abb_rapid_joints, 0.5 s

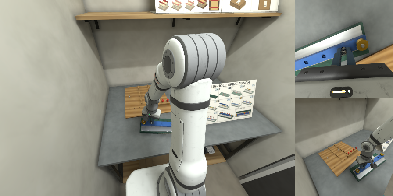R joints -6 15 134 -1 30 36, 428 34 82, 2 -1 -100, 48 88 0, 13. Torso joints 434. Base. Camera 6 136 692, 73 -13 -67, -17 -98 0
MoveAbsJ [-5.7,15.0,133.6,-1.4,30.2,35.7], vmax, fine, tool0;
g_MoveTo 13.3;
Set_torso [434.1];
Set_base [0.0,0.0,0.0];

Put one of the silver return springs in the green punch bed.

MoveAbsJ [-5.8,15.1,134.0,-1.8,29.0,36.2], vmax, fine, tool0;
g_MoveTo 6.4;
Set_base [-0.1,0.0,0.0];
